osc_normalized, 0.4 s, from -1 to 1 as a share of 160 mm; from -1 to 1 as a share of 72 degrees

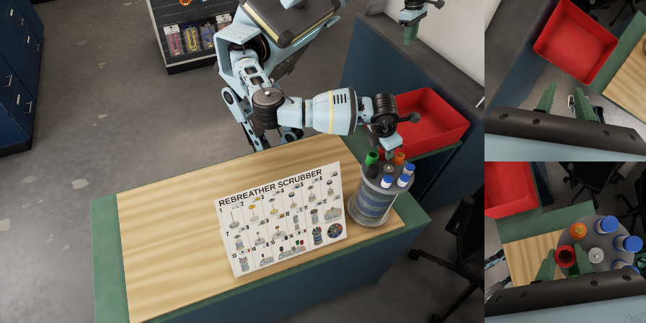R 640 -213 295, 18 30 -94, 87 -49 0, 34. L 454 304 374, 25 -4 -97, -14 -99 0, 36. Base. Camera 781 -981 1084, -45 43 -78, 73 68 -5

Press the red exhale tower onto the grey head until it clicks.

[0.006, 0.002, 0.101, 0.005, -0.012, -0.003, 0.55, 0.000, 0.000, 0.000, 0.000, 0.000, 0.000, 0.35, 0.000, 0.000, 0.000]
